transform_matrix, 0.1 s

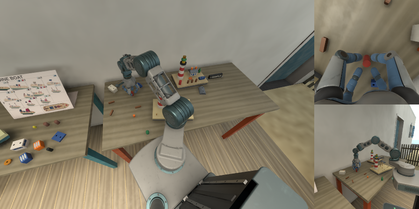R 649 -75 48, 0 0 -100, 81 -58 0, 42, tips 0 -31 157, 30 0 158, 0 31 157, -31 0 157. Base. Head -35 54. Camera 0 121 754, 48 -34 -81, -58 -82 0
matrix: 0.581 0.814 0.002 0.649 0.814 -0.581 0.000 -0.075 0.001 0.002 -1.000 0.048; gripper: 0.042; thumb: 0.000 -0.031 0.157; index: 0.030 0.000 0.158; middle: 0.000 0.031 0.157; ring: -0.031 0.000 0.157
base: 0.000 0.000 0.000
head: -0.616 0.948

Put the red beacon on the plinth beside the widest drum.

matrix: 0.579 0.815 0.003 0.649 0.815 -0.579 -0.001 -0.075 0.001 0.003 -1.000 0.036; gripper: 0.035; thumb: 0.000 -0.027 0.157; index: 0.025 0.000 0.158; middle: 0.000 0.027 0.157; ring: -0.027 0.000 0.157
